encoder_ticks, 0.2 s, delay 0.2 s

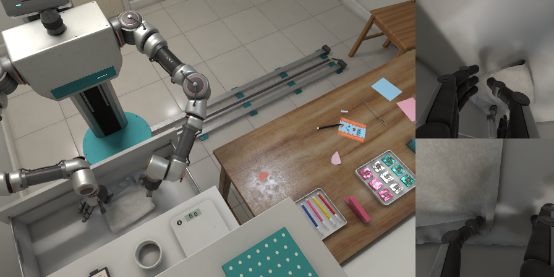R joints 76 36 -109 115 66 -71 168, 504 -161 619, 2 -1 -100, 12 -99 1, 82, tips 0 -10 144, 23 100 132, 0 89 139, -23 99 132. L joints 80 20 -107 71 -75 63 14, 554 37 648, -15 -24 -96, 86 -51 0, 14, tips 0 13 145, 23 -19 149, 0 -19 149, -23 -20 149. Torso joints 534. Base. Camera 1050 30 1857, -42 25 -87, 51 86 1
2917,2463,812,3359,2803,1235,3957,82,0,-10,144,23,100,132,0,89,139,-23,99,132,2958,2277,830,2854,1194,2760,2212,14,0,13,145,23,-19,149,0,-19,149,-23,-20,149,534,0,0,2048

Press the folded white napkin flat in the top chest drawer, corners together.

2922,2465,814,3364,2810,1228,3957,83,0,-11,145,23,102,129,0,89,139,-23,99,132,2958,2276,830,2853,1194,2760,2212,9,0,12,145,23,-14,147,0,-15,146,-23,-14,146,534,0,0,2048
